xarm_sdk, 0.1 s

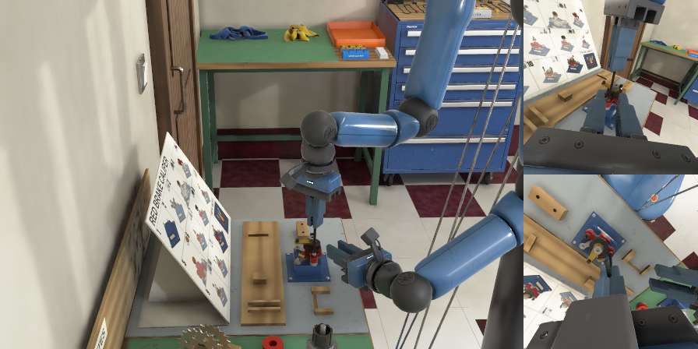R 407 17 155, 0 0 -100, -77 63 0, 4. L 367 96 128, 48 -86 -17, -87 -49 0, 20. Base. Camera 556 1164 881, -2 -88 -47, -100 3 -1
right.set_servo_cartesian([406.7, 17.1, 155.1, 179.9, -0.1, -129.3])
right.set_gripper_position(39)
left.set_servo_cartesian([366.8, 95.7, 127.9, 180.0, -80.3, -60.7])
left.set_gripper_position(177)
base.move(0.0, 0.0, 0.0)

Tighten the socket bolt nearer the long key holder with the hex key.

right.set_servo_cartesian([406.6, 17.3, 154.9, 179.9, -0.1, -126.8])
right.set_gripper_position(0)
left.set_servo_cartesian([366.8, 95.7, 127.8, 180.0, -80.3, -60.8])
base.move(0.0, 0.1, 0.0)
